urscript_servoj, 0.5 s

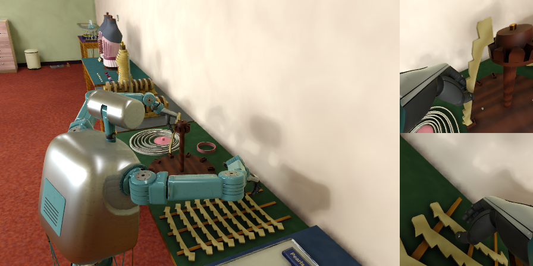R joints 109 45 -108 85 -124 60 -105, 684 -306 49, 0 0 -100, 94 -34 0, 32, tips 15 23 124, 21 70 125, 5 70 126. L joints 129 52 -110 89 113 -44 18, 643 209 213, -8 -37 -93, -95 32 -4, 3, tips 15 -38 124, 21 -56 125, 4 -56 125. Torso joints 144. Base. Camera -361 -962 950, 65 62 -44, 71 -71 4
servoj([1.9038, 0.7803, -1.8797, 1.4879, -2.1673, 1.0404, -1.8297]) # right
rq_move(170) # right
set_thumb([0.015, 0.023, 0.124]) # right
set_index([0.021, 0.070, 0.125]) # right
set_middle([0.005, 0.070, 0.126]) # right
servoj([2.2516, 0.9065, -1.9260, 1.5530, 1.9789, -0.7681, 0.3162]) # left
rq_move(247) # left
set_thumb([0.015, -0.038, 0.124]) # left
set_index([0.021, -0.056, 0.125]) # left
set_middle([0.004, -0.056, 0.125]) # left
set_torso([0.144])
set_base([0.000, 0.000, 0.0000])

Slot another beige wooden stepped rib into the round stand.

servoj([1.8780, 0.7725, -1.8847, 1.4754, -2.1889, 1.0208, -1.8126]) # right
servoj([2.2385, 0.9096, -1.9159, 1.5597, 1.9798, -0.7552, 0.2891]) # left
rq_move(255) # left
set_thumb([0.015, -0.041, 0.123]) # left
set_index([0.021, -0.054, 0.125]) # left
set_middle([0.004, -0.055, 0.125]) # left
